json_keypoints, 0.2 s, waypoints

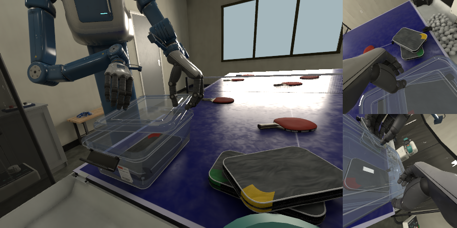R 564 67 212, 28 -28 -92, 95 24 22, 63, tips 21 24 177, 30 108 178, 6 108 178, -18 109 173, -39 112 155. L 688 299 212, 2 -28 -96, -51 -83 23, 28, tips 21 -42 176, 30 -91 178, 6 -91 178, -18 -91 173, -39 -94 155. Camera 1272 127 391, -92 20 -34, 24 96 -10
{"right": {"points": [530.1, 101.4, 322.3, 524.5, 57.7, 203.3, 602.8, 77.2, 221.1], "thumb": [20.8, 24.2, 176.9], "index": [29.6, 108.1, 177.8], "middle": [5.9, 108.3, 177.9], "ring": [-17.6, 109.1, 172.7], "little": [-38.9, 112.1, 155.0]}, "left": {"points": [685.5, 332.6, 327.5, 675.7, 279.3, 217.8, 699.9, 318.7, 206.8], "thumb": [21.4, -42.3, 176.5], "index": [30.3, -90.9, 178.1], "middle": [6.1, -91.3, 178.3], "ring": [-17.5, -91.3, 172.7], "little": [-38.7, -94.1, 155.0]}}

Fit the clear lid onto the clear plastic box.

{"right": {"points": [546.3, 88.9, 323.7, 541.9, 47.3, 206.3, 607.5, 53.4, 221.1], "thumb": [29.5, 37.1, 175.5], "middle": [5.9, 108.3, 178.4], "ring": [-17.6, 109.4, 172.6], "little": [-38.9, 112.0, 155.0]}, "left": {"points": [728.5, 288.5, 325.5, 716.5, 241.8, 214.4, 736.8, 266.2, 206.8], "thumb": [21.5, -42.1, 176.5], "index": [30.2, -86.5, 177.0], "middle": [6.1, -82.3, 175.3], "ring": [-17.9, -89.1, 172.1], "little": [-38.7, -93.9, 155.0]}}
